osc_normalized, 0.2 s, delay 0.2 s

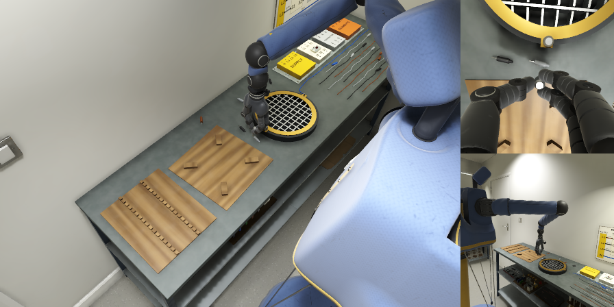R 636 -300 93, 0 0 -100, -100 3 0, 3, tips 0 -14 176, 15 11 177, -15 11 178. Camera 45 555 1233, 40 -47 -79, -76 -65 0

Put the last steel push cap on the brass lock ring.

[-0.033, -0.297, -0.002, 0.000, 0.000, 0.000, 1.00, 0.000, 0.000, 0.000, 0.000, 0.000, 0.000, 0.000, 0.000, 0.000]
